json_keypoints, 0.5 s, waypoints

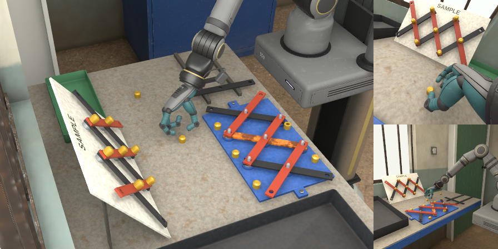R 556 227 22, 0 44 -90, 100 -1 -1, 17, tips 14 19 90, 14 60 91, 5 37 62. Base. Camera 907 1035 830, -31 -68 -66, -92 40 2
{"arm": {"points": [556.0, 173.6, 129.3, 537.5, 226.8, 21.7, 574.2, 226.5, 21.5], "thumb": [14.1, 18.7, 90.1], "index": [13.9, 59.5, 91.3], "middle": [5.3, 36.7, 62.3]}, "base": [0.0, 0.0, 0.000]}

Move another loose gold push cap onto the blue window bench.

{"arm": {"points": [556.3, 224.9, 145.4, 537.3, 225.1, 25.4, 574.6, 224.7, 25.3], "thumb": [14.0, 18.6, 90.1], "index": [13.8, 59.0, 91.2], "middle": [5.3, 36.6, 61.7]}, "base": [0.0, 0.1, 0.000]}
